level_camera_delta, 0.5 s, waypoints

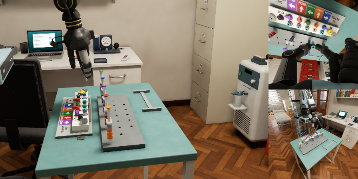R -195 296 1040, 15 98 12, -39 -5 92, 10, tips 0 -18 176, 30 108 170, 0 15 178, -30 109 169. Camera 466, 0 34 94, 100 1 0

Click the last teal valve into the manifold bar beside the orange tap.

R484578505501446500490t500504499i500500500m500494498r500505496
